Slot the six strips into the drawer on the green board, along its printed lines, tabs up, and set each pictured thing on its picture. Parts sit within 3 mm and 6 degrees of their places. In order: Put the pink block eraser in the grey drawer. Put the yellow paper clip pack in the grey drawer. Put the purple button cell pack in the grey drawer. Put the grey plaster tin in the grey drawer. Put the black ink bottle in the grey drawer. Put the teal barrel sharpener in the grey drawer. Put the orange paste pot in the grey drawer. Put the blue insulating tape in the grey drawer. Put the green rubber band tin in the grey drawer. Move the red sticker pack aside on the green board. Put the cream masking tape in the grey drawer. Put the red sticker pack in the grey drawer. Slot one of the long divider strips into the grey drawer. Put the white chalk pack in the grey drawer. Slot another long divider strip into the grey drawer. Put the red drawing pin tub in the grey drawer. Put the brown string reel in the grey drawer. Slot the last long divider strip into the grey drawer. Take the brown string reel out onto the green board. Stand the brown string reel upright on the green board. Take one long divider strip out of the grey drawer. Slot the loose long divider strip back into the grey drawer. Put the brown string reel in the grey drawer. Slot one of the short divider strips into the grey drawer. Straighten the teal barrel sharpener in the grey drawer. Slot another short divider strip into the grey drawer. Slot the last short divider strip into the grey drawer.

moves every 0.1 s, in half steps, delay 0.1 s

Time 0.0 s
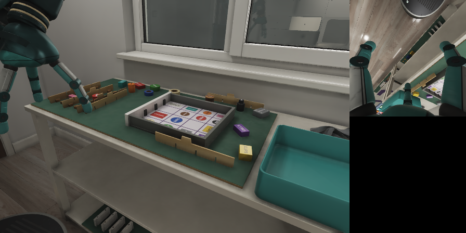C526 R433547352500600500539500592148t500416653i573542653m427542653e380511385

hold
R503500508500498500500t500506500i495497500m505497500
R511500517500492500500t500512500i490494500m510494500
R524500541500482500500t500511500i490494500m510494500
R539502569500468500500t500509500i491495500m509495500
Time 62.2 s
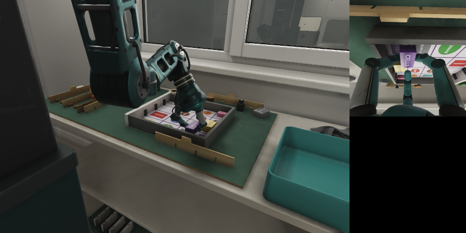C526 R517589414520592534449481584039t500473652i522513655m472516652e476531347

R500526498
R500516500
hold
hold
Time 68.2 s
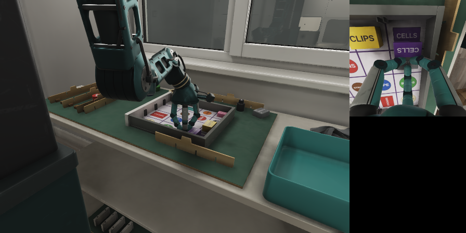C526 R510594416502599487411496454012t500486653i512507652m487507652e476530352

R520500487
R517500489
R513500492
R509500495
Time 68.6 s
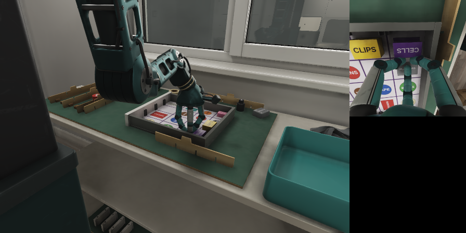C526 R514594413502599487411496454012t500486653i512507652m487507652e477531350

R504498497
R496496503
R491488507
R489468508
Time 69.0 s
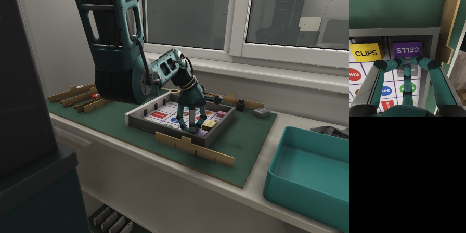C526 R514594413502599487411496454012t500486653i512507652m487507652e477531350

R491452505
R494454503
R496468501
R498484500
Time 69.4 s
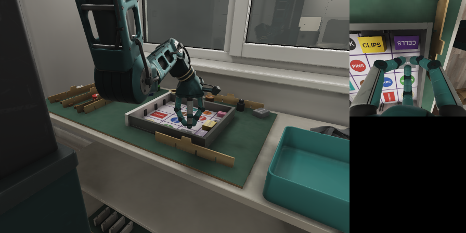C526 R513585414503599487411496454012t500486653i512507652m487507652e476531350

hold
hold
hold
R503490504t500497500i502501500m498501500
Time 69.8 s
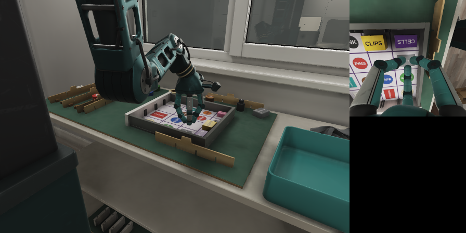C526 R513584414503599487411496454012t500486653i512507652m487507652e477531351

R509480509t500492500i507504500m493504500
R532474527504498501500t500487500i512507500m489507500
R557478546506496501500t500484500i515509500m486508500
R580484559507496503500t500483500i516509500m485509500
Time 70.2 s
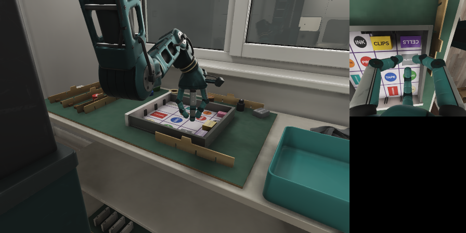C526 R519580420502599489412497453036t500473653i523513652m477513652e479529356

R588492562507496503500
R594498559508496501500
R595500556508494501500
R597500552508494501500
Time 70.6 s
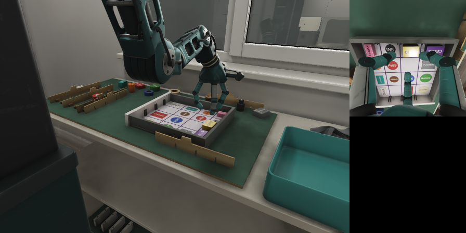C526 R537579432500600493414497450060t500461653i533519652m467519652e490523369

R598500548508496501500
R597504542508496499500
R590504537508496499500
R564502525506496499500
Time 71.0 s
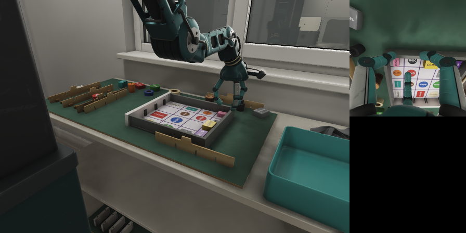C526 R557579441500600498415499447061t500461653i534519652m467519652e504513380

R538500512
R515500504
R504500501502500498500
hold
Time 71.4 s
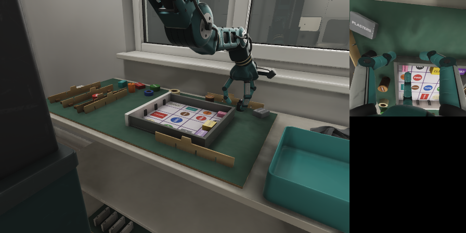C526 R562579443500600500416500446061t500461653i534519652m467519652e508509382

hold
hold
R500498500
R500498500
Re500510498
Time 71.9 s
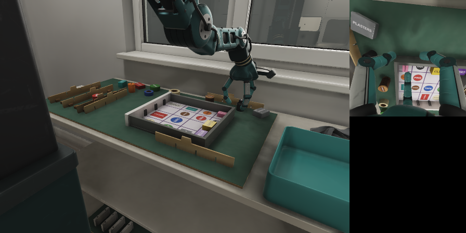C526 R562579443500600500416500446061t500461653i534519652m467519652e507509382

Re497520496
Re497528496
Re497530496
Re497532496
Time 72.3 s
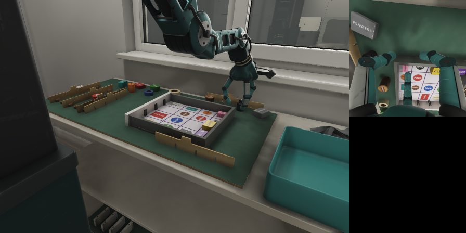C526 R562579443500600500416500446061t500461653i534519652m467519652e507514381

R500498500e500536498
Re500538498
Re500540500
Re500540500
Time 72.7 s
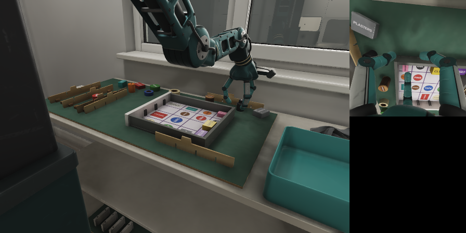C526 R562579443500600500416500446061t500461653i534519652m467519652e507522381

Re502540502
Re503540504
Re505540503
Re505540505
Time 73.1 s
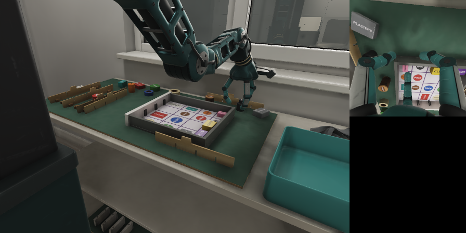C526 R562579443500600500416500446061t500461653i534519652m467519652e507530382

Re505538505
Re505536507
Re507534507
Re507534507
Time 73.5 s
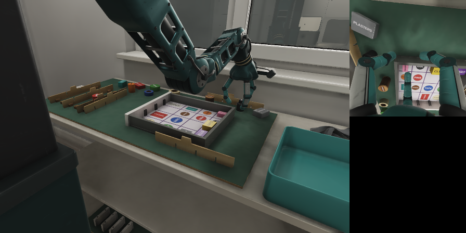C526 R562579443500600500416500446061t500461653i534519652m467519652e508538383

Re507534507
Re507532509
Re507532509
R500502500e507528509
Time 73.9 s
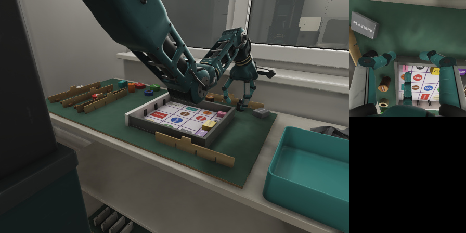C526 R562579443501600500416500446061t500461653i534519652m467519652e509545385

R500502500e505522507
Re505516505
Re505514505
R500502500
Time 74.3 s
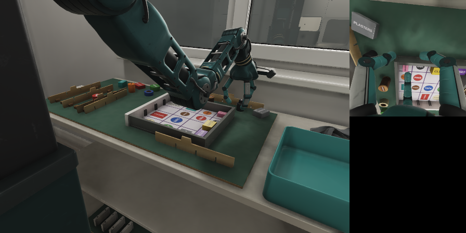C526 R562579443500600500416500446061t500461653i534519652m467519652e510549386

Re502510502
hold
hold
hold
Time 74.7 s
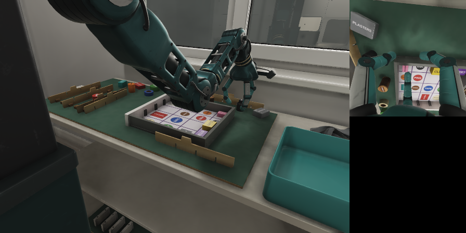C526 R562579443500600500416500446061t500461653i534519652m467519652e511550386

hold
R509502507504500497500
R520500515505500493500
R547498529510498486500
R569498542515498480500
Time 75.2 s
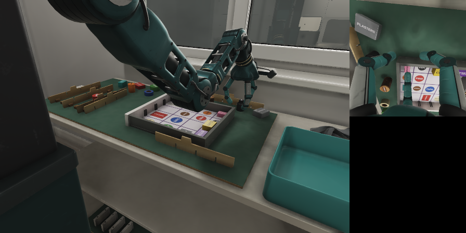C526 R565579445503600502416504446061t500461653i534520652m467519652e512549387

R586498550518498475500
R591496553518498473500
R591496551518498473500
R583498544516498473500
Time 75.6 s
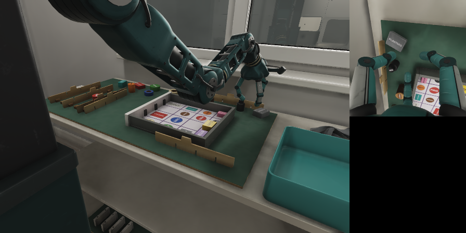C526 R583579456519597514419524446061t500461653i534520652m467519652e517542389

R563502531513498480500
R537504519508498487500
R518504509505500493500
R505502503
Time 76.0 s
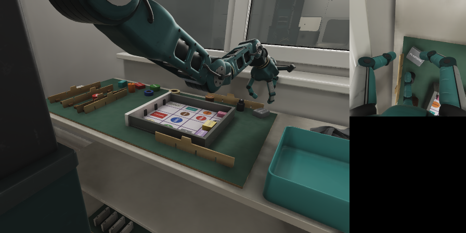C526 R594579462530593521423537447060t500462653i534520652m467519652e520538391

hold
Rt500498500
R502502502
R502508502
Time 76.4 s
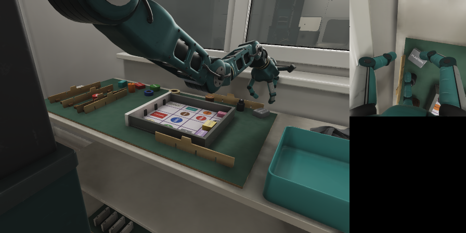C526 R594579462532592522424539448060t500462653i534520652m467519652e520539390

R502516502t500498499
R502534502496498501500
R503546504
R501552504t500498500
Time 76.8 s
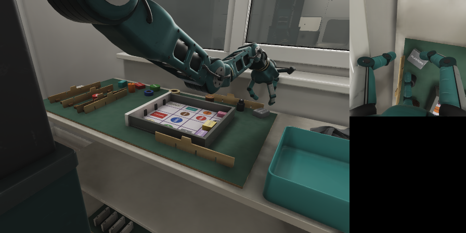C526 R595583462532592522424539448061t500461652i534520652m467519652e519539390

R501548506
R501546504
R500532502t500501500
R500518498
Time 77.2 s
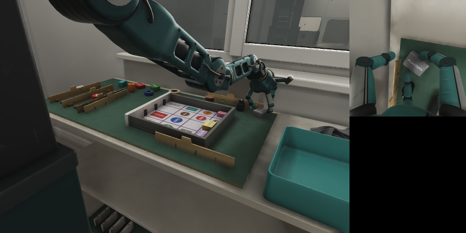C526 R595592463532592521424538447062t500460652i534520652m467519652e520537391

R500508498
hold
hold
hold
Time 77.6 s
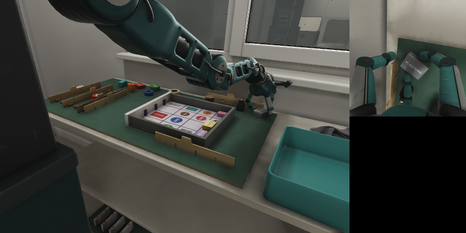C526 R595594462532593521424538447061t500461652i534520652m467519652e520536391

hold
Ri496498501m504498501
hold
hold
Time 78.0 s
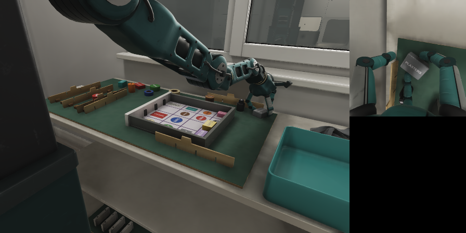C526 R595594462531593521424538447059t500461652i532519653m468518653e520537391

Ri495497500m505497500
Ri495497499m505497499
Ri495497499m506497499
Ri494497499m506496499
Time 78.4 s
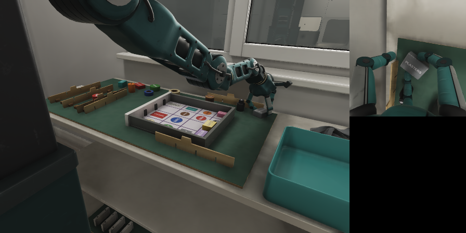C526 R595594462531593521424538447054t500461652i529517653m472516653e520537391

Rm507496498
Ri493496499m507496498
Ri493496498
Rm507496498
hold
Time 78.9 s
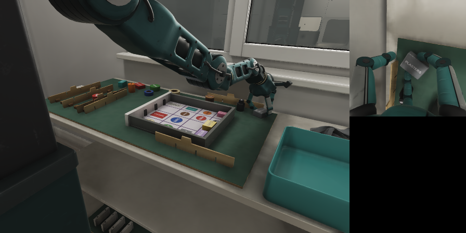C526 R595594462531593521424538447053t500461652i528516654m472516653e520537391

hold
R500496500
R498488500
R498472500
R498454500502500502500
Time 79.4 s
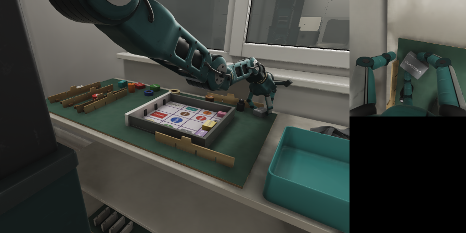C526 R595591462531593521424538447053t500461652i528516654m472516653e520538391

R498432498
R491420495
R471426492504502501500m506497499
R443456482505502505500m507496498
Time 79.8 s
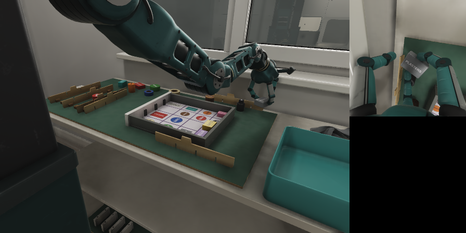C526 R592577461531592523423538448053t500461652i528516654m472516654e518541389

R423466475507502507500
R417458472507504507500
R414454468507504509500
R420458467505504509500
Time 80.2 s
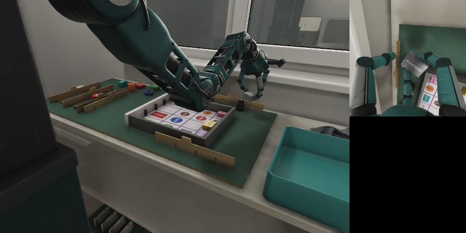C526 R576569456527592528420538452053t500461652i528516653m472516654e510552385

R440472477505502509500
R463488485
R483498494
hold
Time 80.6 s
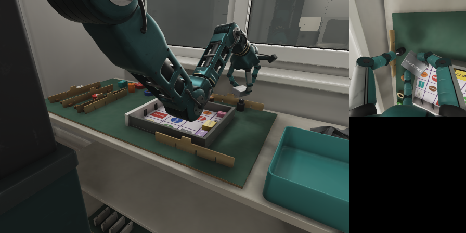C526 R567565452524592530419536454053t500461652i528516653m472516654e507556383

R500500500
hold
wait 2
Re498496498
Re495490495
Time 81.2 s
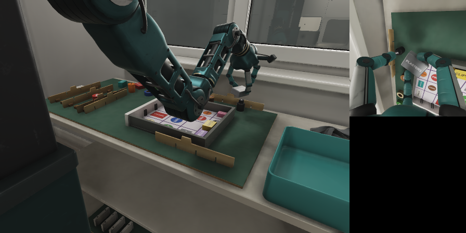C526 R567565452524593530419535454053t500461652i528516653m472516654e507555383

R500502500e493484493
Re493482491
Re492480489
Re490476487
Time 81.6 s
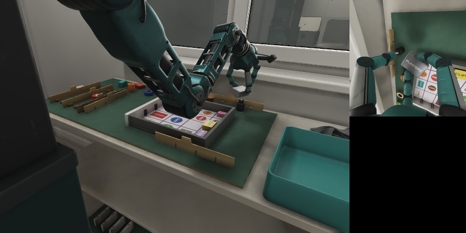C526 R567565452523593529419535454053t500461652i528516653m472516654e505552381

Re490472487
Re490470487
Re490470487
Re490468489
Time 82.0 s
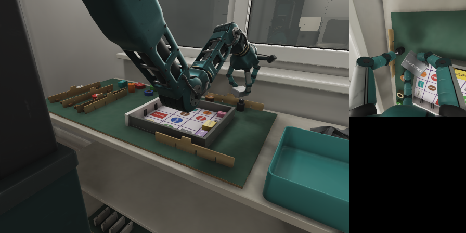C526 R567565452523593529419535454053t500461652i528516653m472516654e503546378

Re490468489
Re492466489
Re493468491
Re495472493
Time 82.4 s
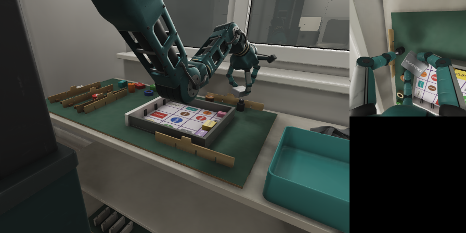C526 R567565452523593529419535454053t500461652i528516653m472516654e502539376

R500498500e495476495
Re497480496
Re497484496
hold
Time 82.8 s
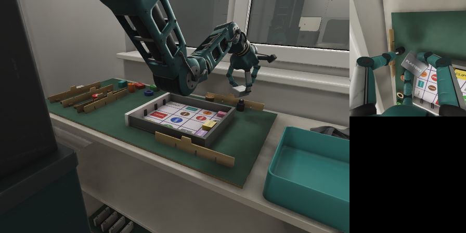C526 R567565452523593529419535454053t500461652i528516653m472516654e501534375

hold
hold
hold
R490498498
R476500491500496500500
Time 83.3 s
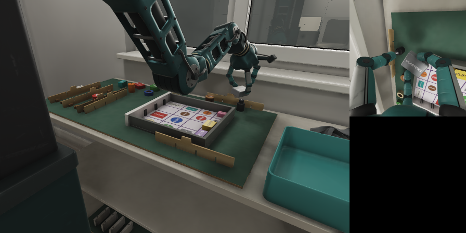C526 R567565452524593530419535454053t500461652i528516653m472516654e501534375

R449504483498490498500
R427508474497484496500
R410514467495482495500
R407520461495480495500
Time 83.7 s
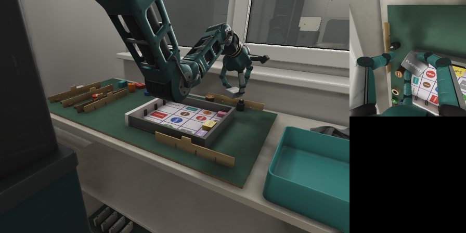C526 R555566448523593530423536447053t500461652i528516653m472516654e492541367

R407526457495480495500
R408528455495480497500
R410528453497480496500
R413526448497480496500
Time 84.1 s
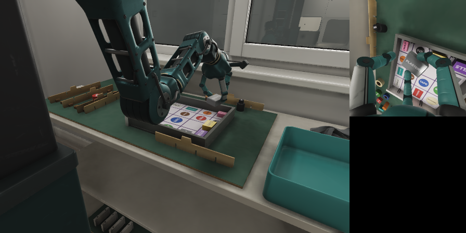C526 R536571439522593531433537436053t500461652i528516653m472516654e481547353

R414520442495478497500
R416514442495478495500
R420516441495480495500
R431518446497482496500
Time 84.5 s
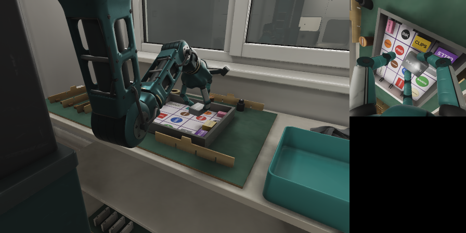C526 R519575427522592532445538426053t500461652i528516653m472516654e472550336

R454516460498486498500
R474514478
hold
R498504498
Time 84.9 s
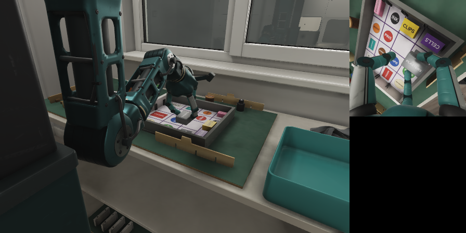C526 R510578420521592532451538421053t500461652i528516653m472516654e469549327

hold
R500500500500498500500
R500498500
hold
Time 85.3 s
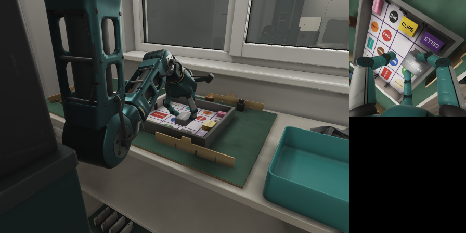C526 R510579420520592532452538421053t500461652i528516653m472516654e469549327

R500502500
R496510501
R494520499
R492536499
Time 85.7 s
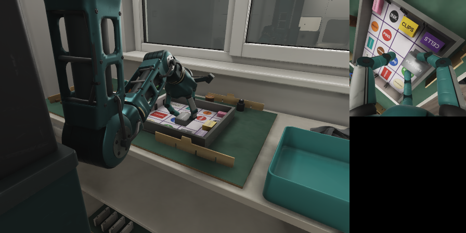C526 R510580420520592532452538421053t500461652i528516653m472516654e469549327

R494548499
R496546501
R498538500
R500526500
